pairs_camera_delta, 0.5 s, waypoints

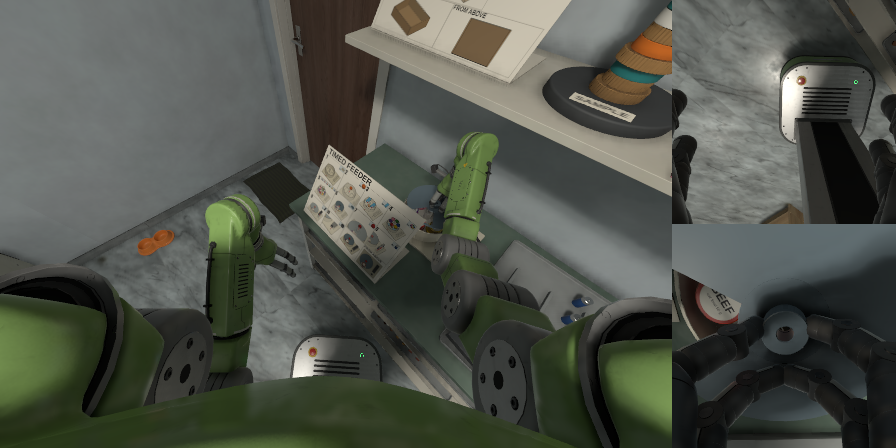R 375 -66 809, 0 54 84, 75 -56 35, 24, tips 19 -19 146, 18 21 147, -18 4 141, -18 -5 142. L -195 122 640, 0 53 85, 100 5 -3, 126, tips 18 74 147, 18 -74 147, -18 -74 147, -18 74 147. Base. Camera 788, 0 -53 -85

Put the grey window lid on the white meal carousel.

R: position x=-1 y=-3 z=+4 rotation rx=+0.7 ry=+0.4 rz=+0.8 grip=-15 thumb thumb_x=+0 thumb_y=+28 thumb_z=-14 index index_x=+0 index_y=-41 index_z=-23 middle middle_x=+0 middle_y=-24 middle_z=-15 ring ring_x=+0 ring_y=+24 ring_z=-15 | L: position x=+0 y=+0 z=+0 | base forward=+0 left=+0 turn_left=+0.0
